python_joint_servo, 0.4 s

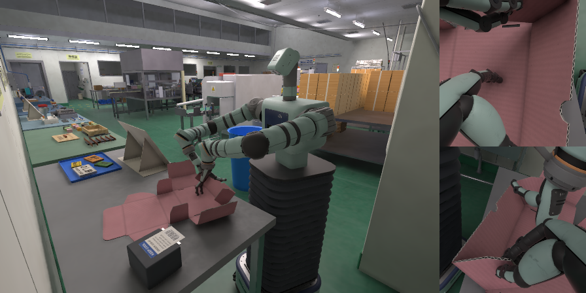R joints 57 40 -49 85 130 -104 -2, 429 -113 83, -36 -16 -92, -1 99 -16, 0, tips 14 30 105, 18 40 105, 4 43 105. L joints 83 27 -87 88 107 -87 72, 406 8 44, -49 32 -81, -69 43 59, 81, tips 13 31 89, 18 -110 90, 3 -124 82. Torso joints 292. Base. Camera 701 859 545, -34 -89 -31, -93 36 -1
right.servo_j([0.995, 0.701, -0.852, 1.482, 2.264, -1.819, -0.032])
right.gripper.move(0.000)
right.move_thumb(0.014, 0.030, 0.105)
right.move_index(0.018, 0.040, 0.105)
right.move_middle(0.004, 0.043, 0.105)
left.servo_j([1.457, 0.472, -1.524, 1.537, 1.868, -1.521, 1.261])
left.gripper.move(0.081)
left.move_thumb(0.013, 0.031, 0.089)
left.move_index(0.018, -0.110, 0.090)
left.move_middle(0.003, -0.124, 0.082)
torso.move(0.292)
base.move(0.000, 0.000, 0.000)

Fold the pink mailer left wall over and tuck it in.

right.servo_j([1.002, 0.689, -0.862, 1.443, 2.279, -1.829, -0.032])
right.move_thumb(0.013, 0.042, 0.101)
right.move_index(0.017, 0.037, 0.103)
right.move_middle(0.004, 0.039, 0.103)
left.servo_j([1.453, 0.453, -1.532, 1.495, 1.924, -1.549, 1.233])
left.move_index(0.018, -0.111, 0.090)
left.move_middle(0.005, -0.100, 0.097)
torso.move(0.291)
